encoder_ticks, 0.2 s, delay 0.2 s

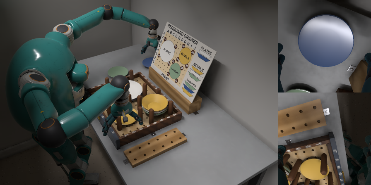R joints 74 82 -53 118 -81 94 35, 386 -289 165, -1 1 -100, -94 -33 1, 126, tips 0 -83 141, 12 82 142, -12 82 142. L joints 90 73 -98 64 -71 73 -37, 526 480 65, -2 1 -100, 72 -69 -2, 126, tips 0 85 139, 12 -84 141, -12 -84 141. Torso joints 482. Base. Camera 486 -1063 974, -3 78 -62, 100 2 -2
2895,2983,1440,3394,1131,3116,2449,126,0,-83,141,12,82,142,-12,82,142,3069,2879,933,2780,1241,2880,1622,126,0,85,139,12,-84,141,-12,-84,141,482,0,0,2048

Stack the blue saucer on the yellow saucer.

2895,2983,1440,3395,1131,3116,2449,126,0,-83,141,12,82,142,-12,83,142,3026,2851,935,2755,1239,2840,1616,126,0,86,139,12,-85,140,-12,-85,140,481,0,0,2048
